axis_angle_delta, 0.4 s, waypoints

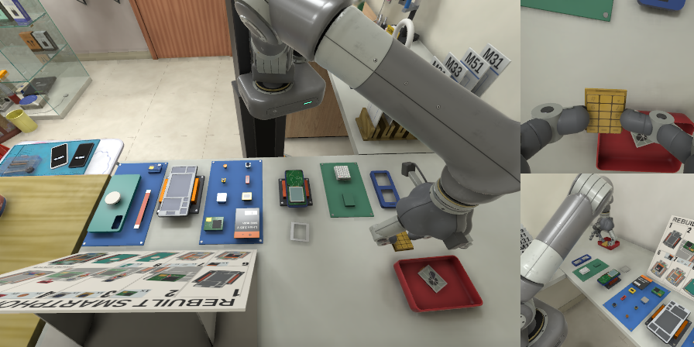R 691 64 77, -1 3 -100, 22 98 3, 28, tips 0 -29 158, 30 116 164, 0 23 160, -30 116 164. Base. Camera 777 -278 586, -57 17 -80, 33 94 -4

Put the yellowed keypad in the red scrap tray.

position: 9.2 4.7 -0.3; rotation: 0.21 -0.37 0.90 1.9; gripper: 1.3; thumb: 0.0 0.2 0.0; index: 0.0 0.0 0.0; middle: 0.0 -0.3 -0.1; ring: 0.0 0.0 0.0
base: 0.0 0.0 0.0
